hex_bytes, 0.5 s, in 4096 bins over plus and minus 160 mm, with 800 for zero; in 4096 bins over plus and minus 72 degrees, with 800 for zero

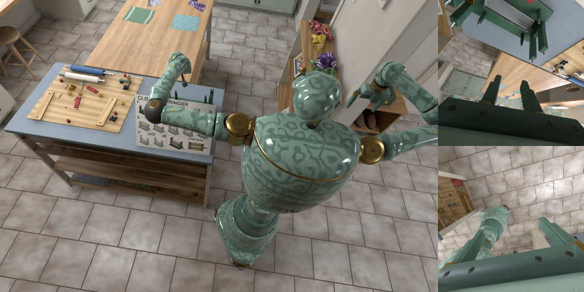R 741 808 775, 0 100 1, 99 0 -13, 110. L -129 888 1022, -8 78 62, -99 0 -12, 39. Base. Camera 1219, 7 84 54, 100 -9 0

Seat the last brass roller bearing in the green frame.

7FC8007FF800800800000800800800800800800A4A3CD7F2800
